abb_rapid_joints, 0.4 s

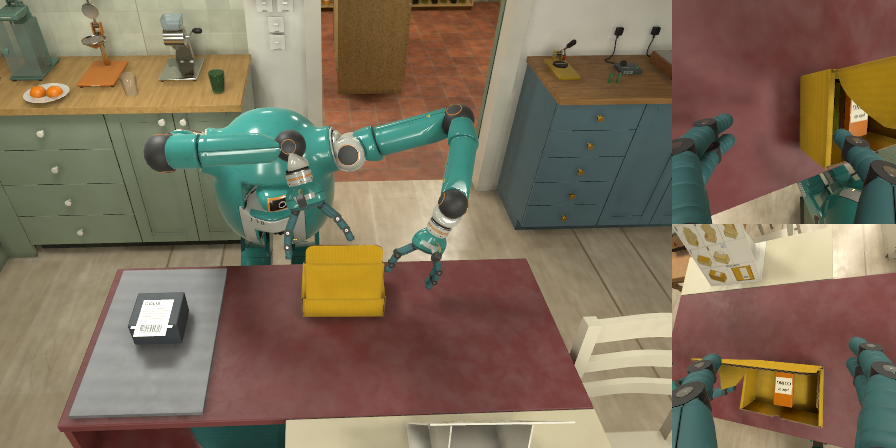R joints 137 32 -76 88 -89 78 -2, 492 141 278, 49 25 -84, 11 -97 -23, 126, tips 0 -75 145, 12 74 146, -12 74 146. L joints 41 115 -32 110 -47 60 -85, 415 383 87, 15 -40 -90, -9 -92 39, 103, tips 0 61 146, 12 -60 147, -12 -60 147. Torso joints 436. Base. Camera 1412 144 1113, -76 3 -64, 4 100 0
T_ROB_R: MoveAbsJ [137.2,31.8,-75.9,88.0,-89.3,77.8,-2.5], vmax, fine, tool0;
T_ROB_R: g_MoveTo 126.1;
T_ROB_R: Set_thumb [0.0,-74.8,145.2];
T_ROB_R: Set_index [11.5,73.7,146.3];
T_ROB_R: Set_middle [-11.5,73.9,146.4];
T_ROB_L: MoveAbsJ [41.3,114.9,-32.2,109.7,-47.2,59.7,-85.2], vmax, fine, tool0;
T_ROB_L: g_MoveTo 103.5;
T_ROB_L: Set_thumb [0.0,60.7,145.6];
T_ROB_L: Set_index [11.5,-59.9,146.8];
T_ROB_L: Set_middle [-11.5,-59.9,147.0];
Set_torso [435.9];
Set_base [0.0,0.0,0.0];

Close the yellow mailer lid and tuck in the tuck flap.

T_ROB_R: MoveAbsJ [135.6,30.9,-76.6,82.9,-90.3,76.5,-7.2], vmax, fine, tool0;
T_ROB_R: Set_middle [-11.5,74.3,146.2];
T_ROB_L: MoveAbsJ [41.3,114.9,-32.2,109.6,-47.3,59.7,-85.2], vmax, fine, tool0;
T_ROB_L: g_MoveTo 103.9;
T_ROB_L: Set_thumb [0.0,60.9,145.5];
T_ROB_L: Set_index [11.5,-60.3,146.8];
T_ROB_L: Set_middle [-11.5,-60.3,146.9];
Set_base [0.0,0.1,0.0];
